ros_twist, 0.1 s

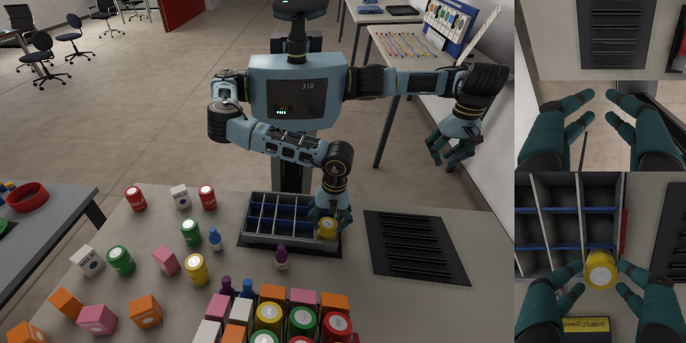R 465 90 104, 2 1 -100, 9 100 1, 45, tips 18 -30 131, 19 30 131, -19 31 131, -19 -31 131. L 332 403 230, 0 0 -100, -10 -100 0, 14, tips 18 15 131, 19 -15 131, -19 -16 131, -19 15 131. Base. Camera 937 -33 703, -75 -11 -66, -9 99 -6

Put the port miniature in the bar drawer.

right_twist: {linear: {x: 0.105, y: -0.138, z: 0.057}, angular: {x: 0.00, y: 0.00, z: 0.00}}
right_gripper: {position: 0.045}
right_thumb: {thumb_x: 0.000, thumb_y: 0.000, thumb_z: 0.000}
right_index: {index_x: 0.000, index_y: 0.000, index_z: 0.000}
right_middle: {middle_x: 0.000, middle_y: 0.000, middle_z: 0.000}
right_ring: {ring_x: 0.000, ring_y: 0.000, ring_z: 0.000}
left_twist: {linear: {x: 0.000, y: 0.000, z: 0.000}, angular: {x: 0.00, y: 0.00, z: 0.00}}
left_gripper: {position: 0.014}
left_thumb: {thumb_x: 0.000, thumb_y: 0.000, thumb_z: 0.000}
left_index: {index_x: 0.000, index_y: 0.000, index_z: 0.000}
left_middle: {middle_x: 0.000, middle_y: 0.000, middle_z: 0.000}
left_ring: {ring_x: 0.000, ring_y: 0.000, ring_z: 0.000}
cmd_vel: {linear: {x: 0.000, y: 0.000}, angular: {z: 0.00}}
